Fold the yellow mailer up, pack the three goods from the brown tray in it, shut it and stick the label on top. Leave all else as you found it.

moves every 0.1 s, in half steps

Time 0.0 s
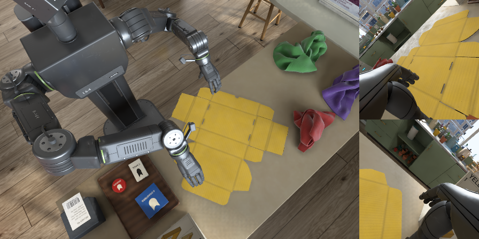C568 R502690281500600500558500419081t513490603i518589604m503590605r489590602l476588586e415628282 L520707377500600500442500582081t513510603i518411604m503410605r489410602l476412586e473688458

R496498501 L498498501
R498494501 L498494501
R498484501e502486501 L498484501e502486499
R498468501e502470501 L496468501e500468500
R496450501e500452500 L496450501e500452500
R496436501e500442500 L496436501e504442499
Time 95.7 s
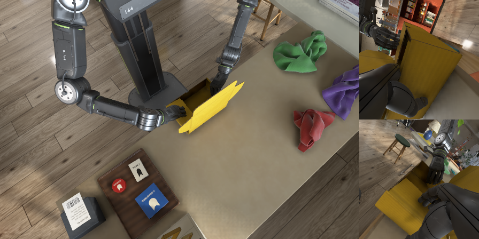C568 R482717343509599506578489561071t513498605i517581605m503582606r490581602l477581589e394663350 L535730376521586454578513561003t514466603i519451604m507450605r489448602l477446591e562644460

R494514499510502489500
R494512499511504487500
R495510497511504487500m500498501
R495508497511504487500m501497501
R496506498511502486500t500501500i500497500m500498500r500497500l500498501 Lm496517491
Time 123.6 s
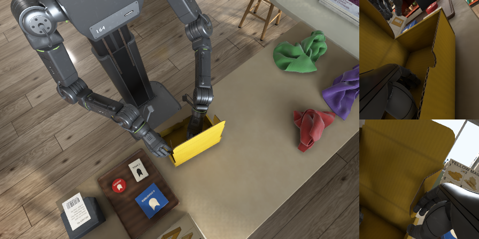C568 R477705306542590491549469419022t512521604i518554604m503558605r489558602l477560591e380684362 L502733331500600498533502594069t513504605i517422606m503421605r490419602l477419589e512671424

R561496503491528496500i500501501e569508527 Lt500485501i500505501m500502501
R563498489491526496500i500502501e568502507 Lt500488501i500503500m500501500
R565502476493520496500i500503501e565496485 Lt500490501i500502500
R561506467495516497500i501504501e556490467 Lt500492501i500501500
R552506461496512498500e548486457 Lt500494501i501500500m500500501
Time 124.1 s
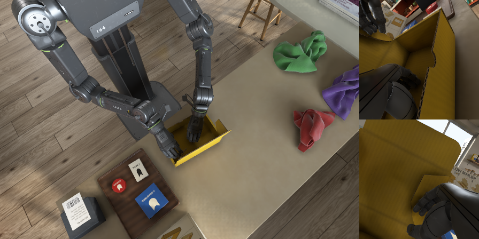C568 R488705303543588480536463414023t512521604i518555605m503558605r489558602l477560591e393684363 L502733331500600498534502594069t513504604i517422606m503421605r490419602l477419589e513671424

R541506467i500504501e535486459 Lt500495501i501499500m500499501
R525504477i500502500e520490472 Lt500496501
Ri499500500e510494485
Lt499497501i500498500
R497502512m501504501e487500496
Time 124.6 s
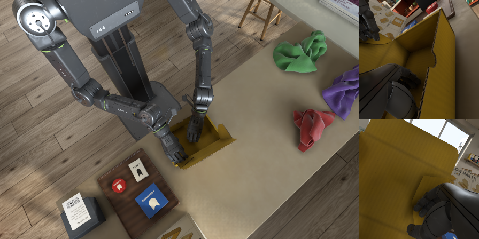C568 R493705299543588478532462413023t512521604i517558606m503555604r489558602l477560591e397682358 L502733331500600498533502594069t513504605i517422606m503422605r490419602l477419589e513671424

R482502538e462502497
R463502567t500495500i500505499m501511501r500505500l499505500e439508510 Lt500493501i500501500m500499501
R445502589t500489500i500511499m500517500r500511500l500509500e424512532 Lt500488501i500503500m500500501
R433502596t500484501i500515500m500522500r500513500l500513501e417514546 Lt500487501i500504501m500501501
R425502595503496504500t500482500i500521499m500517499r500516500l500513499
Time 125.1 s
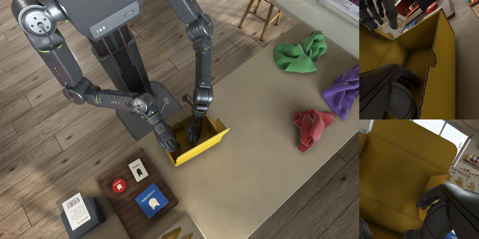C568 R484705313543588478532462413052t512508605i517570605m504576605r489570602l477573592e387684361 L502733331500600498534502594069t513504605i517422606m504421605r490419602l477419589e513670424

R424506570505490509500t500485500i500521499m500510500r500514500l500510497 Lt500489501i500502500m500500501
R426508533508482515500i500511499l500508497 Lt500490501
R429512499512474521500i500501500
R429514476515468528500i500496501 Lt500492501i500501500
R426514464515466532500 L499508502499502502500t500493501
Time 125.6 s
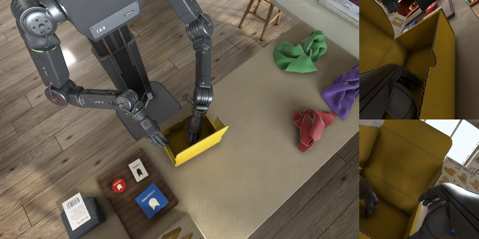C568 R471707318536592487546470416074t512496605i517583605m504583605r489582602l477582589e371681359 L502733331500600498534502594069t513503604i517423606m503421605r490419602l477419589e513671424

R421514457517464533500 L500480496500508500500t499496501i500498500m500498501r500499500l500499499
R414514444515468532500e427422400 L501446489500512500500t499500501i500495500m500496501r500497500l500498499
R403514430515478528500 L500410482500516500500t499503500i500494500m500495500l500497499
R393510414514490522500 L502390483500516500500t500504499l500499499
R393508401513504515500 L502386487502516501500l500499500
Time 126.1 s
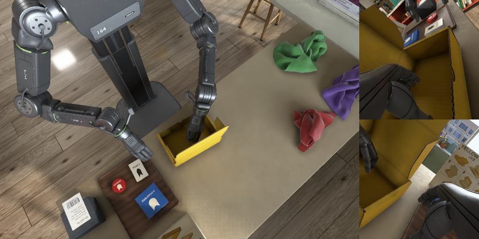C568 R451710305517599503565491424074t512496605i517582605m504583605r489582602l477583589e356667341 L503720328500600499541501591075t512504605i517416606m503416605r490416602l477418589e517667423

R397508392508512511500 L509400500501510503500t500497500i500505500m500506500r500505500l500503501
R401510387507518508500 L523424520498498508500t500491500i500511500m500512500r500511500l500507503
R402510386506522505500 L539452548496484513500t500489500m500512500r500511500l500508503
R403508388505524504500 L553472575493472519500t500490500i500509500m500512500r500511500l500509502
R410506398505522504500 L561482594489464522500t500490500i500510500m500512500r500512500l500512501
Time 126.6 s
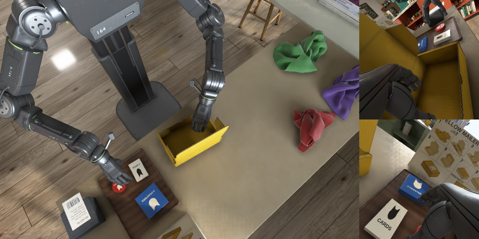C568 R431713282513599507555499416074t512496605i517582605m504583605r489582602l477583589e347656334 L509708335493600496535506593050t513493605i517429606m503431605r490430602l477428592e523664429

R424504414503518504500 L567488604489458523500t500490500i500510500m500512500r500512500l500512500
R445502440501512503500 L568490607490456526500t500491500i500510500m500505500r500507500l500510500
R467502466499508502500 L570490608490456526500t500491500m500505500r500506500l500504500
R486500487499504502500 L568490607490456526500t500496499i500504499l500502500
L568490607490456524500t502482495i500512497m500508498l500501500
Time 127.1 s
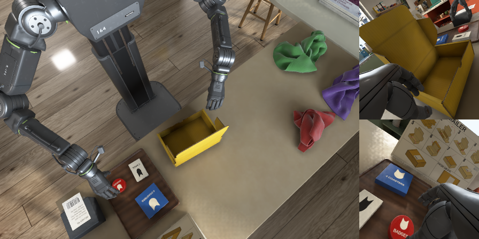C568 R422713272512599507549500413074t512496605i517582605m504583605r489582602l477583589e346652332 L520705353480597486508516598027t512481605i517441606m503442605r490441602l477439592e527661456

L563492600491460522500t500498499i500503499m500501499
L553494584493466519500t501488497i500506499m500503499
R499500502 L537494560494476513500t499507502i500495501m500497501
hold
L508498515498494504500
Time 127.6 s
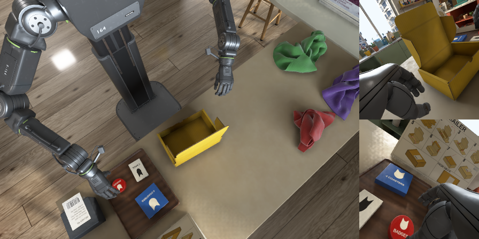C568 R422713272512599507549500413074t512496605i517582605m504583605r489582602l477583589e346652332 L530704368473593475484521597022t513477604i517443605m503443605r490442602l477440592e527654473

hold
hold
hold
R499524502
R499552502
R499578502
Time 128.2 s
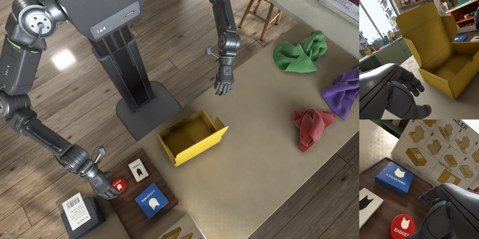C568 R422715272512599507549500413074t512496605i517582605m504583605r489582602l477583589e347653333 L530704368473593475484521596024t512479604i517443605m503443605r490442602l477440592e527654473

R499590502
R499580502
R499564502
R499540502
hold
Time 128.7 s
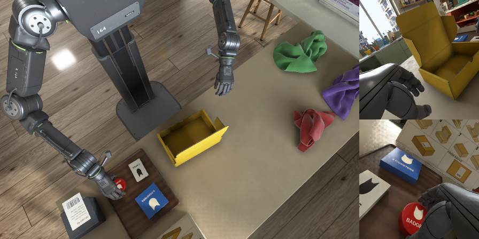C568 R422731272512599507549500413074t512496605i517582605m504583605r489582602l477583589e352660335 L530704368473593475484521596024t512479604i517443605m503443605r490442602l477440592e527654473

hold
Rt500502500i500498500m500497500r500498500l500498501
Rt500508500i500492500m500492500r500492500l500493503
Rt500511500i500489500m500488500r500489500l500490503
Rt500501500i501500500m499500500r500495500l500496502
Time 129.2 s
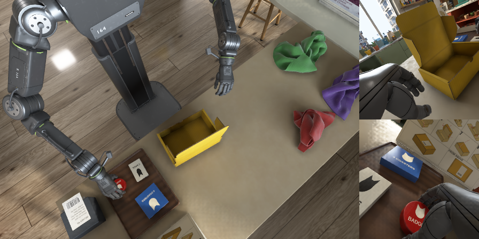C568 R422732272512599507549500413059t512503605i517575606m504575605r489575602l477576591e353661335 L530704368473593475484521596024t512479604i517443605m503443605r490442602l477440592e527654473

Rt500508500i500497500m500498500r500496500l500496500
Rt500503500i500497500m500496500l500498500
Rt500502500i500497500m500495500
Ri500501500m499500500r500498500l500499500
Rt501509500i500497500m500499500r500498500l500498500
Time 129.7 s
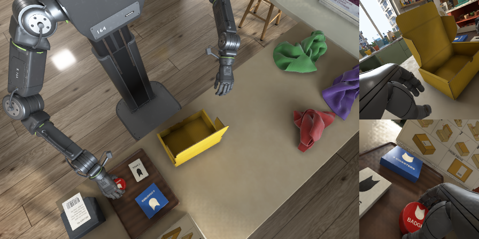C568 R422732272512599507549500413055t512505605i518573606m503573605r489571602l477572592e353661335 L530704368473593475484521596024t512479604i517443605m503442605r490442602l477440592e527654473

Rt501518498i500492499m500497499
Rt501521497i500490499m500494499
Ri500490500m500493499
Rt501519497i499486499m500489499r500496500l500497500
Rt500516498i499487499m501490499
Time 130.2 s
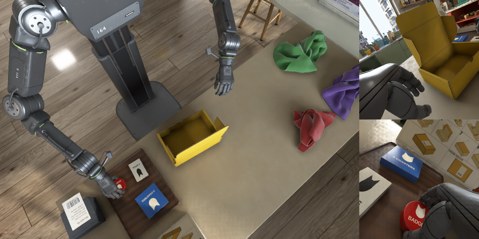C568 R422732272512599507549500413051t513510605i518573605m503574605r489569602l477569592e353661335 L530704368473593475484521596024t512479604i517443605m503443605r490442602l477440592e527654473

Rt500514498i499489499
Rt500514498i500491499m501493499
Rt500512499i500493500m500495500
R499482502t500512499i500494500
R499452502t500511499i500495500
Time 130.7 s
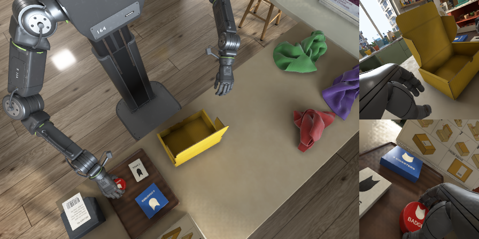C568 R422732272512599507549500413052t513508604i518571605m503572605r489566602l477567592e353660335 L530704368473593475484521596024t512479604i517443605m503443605r490442602l477440592e527654473

R502420505t499510499m500495499e469464485
R509398513500498500500
R524402532498494499500
R545422558498490499500
R565448581497484496500
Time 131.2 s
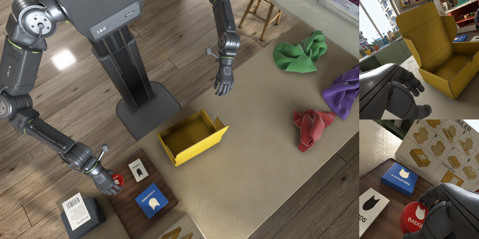C568 R425715275512599506551499414052t512507604i518571605m503572605r489566602l477567592e347654333 L530704368473593475484521596024t512479604i517443605m503443605r490442602l477440592e527654473

R581470599495480496500t501510500
R589484610496478494500
R593488615496478494500
R597490616496478494500t500512499
R598490614495478496500t500514499i499493500m500495500
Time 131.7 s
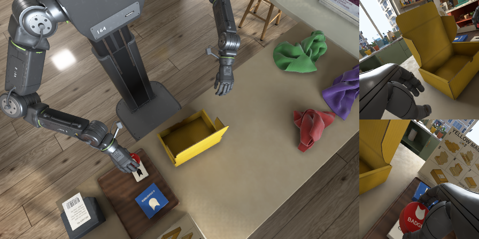C568 R443711296514599505562495422052t513507605i518571605m503572605r489566602l477567592e351661337 L530704368473593475484521596024t512479604i517443605m503442605r490442602l477440592e527654473

R603490608495480496500t500515499
R606492601495482496500t500514499m501494499
R614494594495484496500e591554520
R620496587497486496500
R625496581497488496500
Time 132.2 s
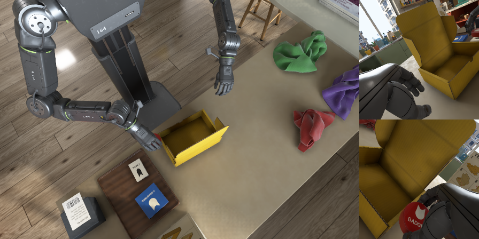C568 R465710316516599504571491430051t513508605i518571605m503572605r489566602l477567592e366672342 L530704368473593475484521596024t512479604i517443605m503443605r490442602l477440592e527654473

R628498576497488496500
R629498574497490496500
R629498574497490496500
R626496566497492496500
R623496549499492497500e618500518
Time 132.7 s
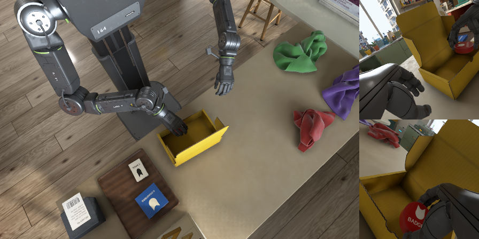C568 R491710331517599503576489435051t513508605i518571605m504572605r489566602l477567592e390679348 L530704368473593475484521596024t512479604i517443605m503442605r490442602l477440592e527654473

R612502526
R596510500502496501500
R573530482505498504500
R548560475510500512500
R524586478511500514500
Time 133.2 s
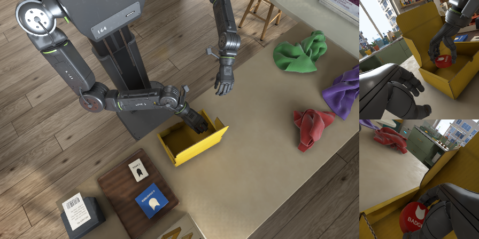C568 R510714332514599506578492438051t513508605i518571605m504572605r489566602l477567592e410676349 L530704368473593475484521596024t512479604i517443605m503442605r490442602l477440592e527654473

R508600484510502512500
R500594491507500508500
R495576496
R495552497t500507500i500496500m500497500
R494528499t500501500i500500501m500499500r500499500
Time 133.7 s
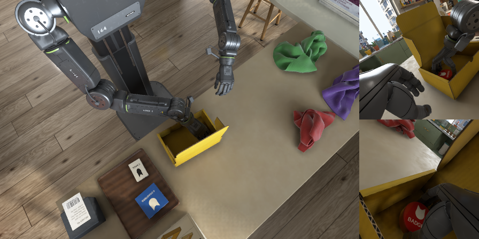C568 R511731331508599511578501438052t513507605i518571605m503572605r489566602l477567592e415675351 L530704368473593475484521596024t512479604i517443605m503442605r490442602l477440592e527654473

Rt500499500i500501500m500501500r500501500l500501500
Rt500499500i500502500m500502500r500502500l500502500
Rt500498500i500502500m500503500r500503500l500503500
Rt500497500i500503500m500503500r500504500l500504500
R498500499t500494500i500505500m500507500r500511500l500510499
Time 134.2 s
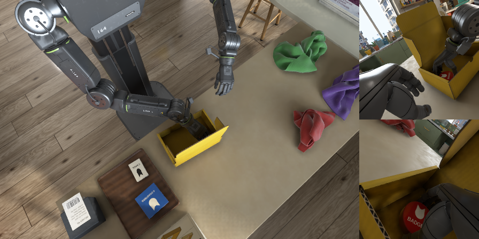C568 R511733331508599511578500437058t513505605i518575606m503575605r489569602l477571592e415675351 L530704368473593475484521596024t512479604i517443605m503442605r490442602l477440592e527654473

Rm500508500r500511500l500509498
Rm500507500
Rm500505500
hold
hold
R497482501
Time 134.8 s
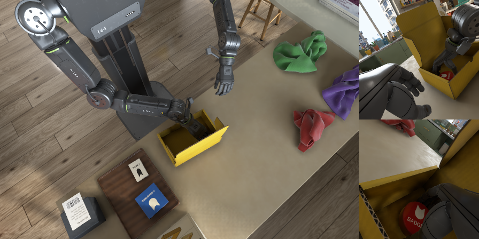C568 R511733330508599511578500437069t513499605i518578606m503583605r489580602l477580590e416675351 L530704368473593475484521596024t512479604i517443605m503442605r490442602l477440592e527654473

R497452501499500497500m500501500
R496418503496500494500m500498500e479500483
R492388507492500489500m500496500e469502481
R481388511488504488500t500493499i500508499m500504500r501507500l499506497e462506486
R467406513488508488500t500490498i500511498m500508500r501510500l499508496
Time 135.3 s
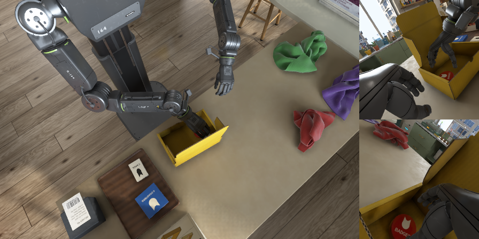C568 R510716331514599506577493437075t513496604i518583605m503584605r489584603l477583588e411676349 L530704368473593475484521596024t512479604i517443605m503442605r490442602l477440592e527654473

R443438508492518489500t500491499m500508500
R415466501495530493500
R388486492497540496500i500501500
R370496488498546499500
R363500480499544502500
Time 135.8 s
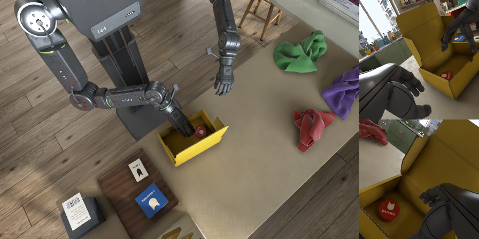C568 R492710330518598499561488422081t513489603i518590604m503590605r490590602l476588586e396681353 L530704368473593475484521596024t512479604i517443605m503442605r490442602l477440592e527654473

R359500469501536503500e394508513
R360500454e385492493
R363500440503510504500e378476472
R372500424505500504500
R386500406505494504500
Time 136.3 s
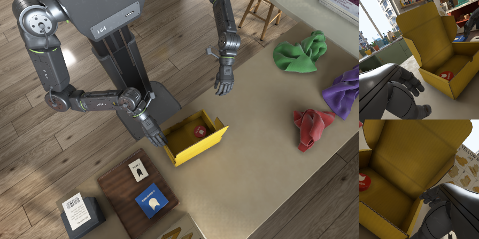C568 R465710320516599499552490415081t513489603i518589604m503590605r490590602l476588586e373679352 L530704368473593475484521596024t512479604i517443605m503442605r490442602l477440592e527654473

R410502389505490504500
R438504372505490504500
R468506360505490504500
R490506353505490503500
R503506352505490503500
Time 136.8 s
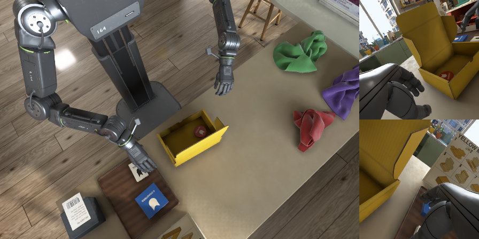C568 R456712294513599504558495419081t513489603i518589604m503590605r490590602l476588586e364669338 L530704368473593475484521596024t512479604i517443605m503442605r490442602l477440592e527654473

R508506352505492503500
R510504351503492504500
R510504351503492504500
R510504365503492504500
R509504386504492502500
